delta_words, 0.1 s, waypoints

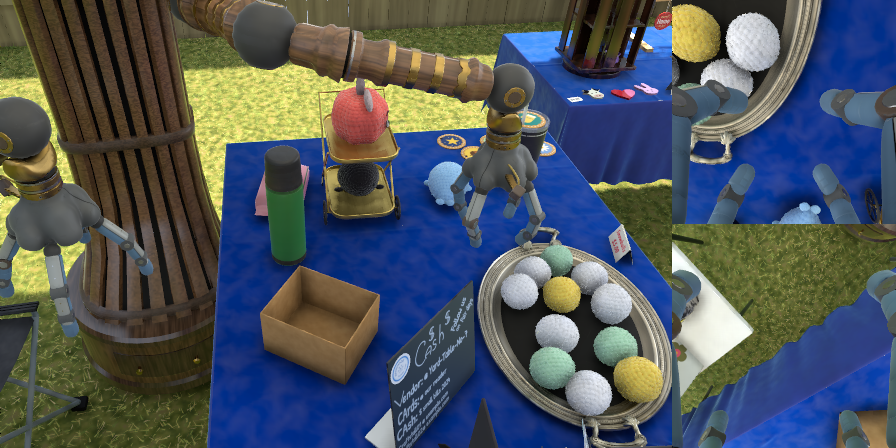R -431 670 682, 0 100 0, 97 0 24, 195, tips 0 -110 179, 109 0 179, 0 109 179, -109 0 179. L 306 715 872, 6 100 -6, -69 0 -73, 99, tips 0 60 179, 59 0 179, 0 -59 179, -59 0 179. Camera 844, 0 63 77, 100 0 0

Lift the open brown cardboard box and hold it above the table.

R right 0 tipaway 0 L down 8 cw 1 open 1t500500500i500500500m500500500r500500500
